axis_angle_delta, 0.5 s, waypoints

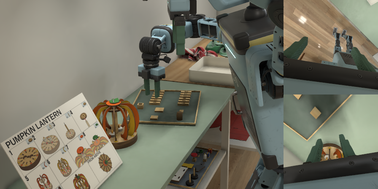R 388 -330 158, 0 0 -100, -75 67 0, 42. L 323 288 531, 0 0 -100, 0 -100 0, 110. Base. Camera 407 1362 812, 1 -93 -36, -100 0 -5

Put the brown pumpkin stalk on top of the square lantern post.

right position: -4.8 -2.3 -2.7; rotation: 0.00 0.00 1.00 48.1; gripper: 4.2
left position: 0.0 0.0 0.0
base: 0.0 0.0 0.0
